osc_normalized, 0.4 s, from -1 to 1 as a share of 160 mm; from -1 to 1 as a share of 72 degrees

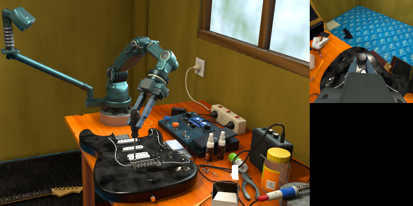R 457 -95 902, 36 -60 -72, -86 -52 0, 23. Camera 1474 -485 1359, -86 38 -34, 40 92 3

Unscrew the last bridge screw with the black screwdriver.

[-0.015, 0.008, -0.009, 0.002, 0.002, 0.328, 1.00]
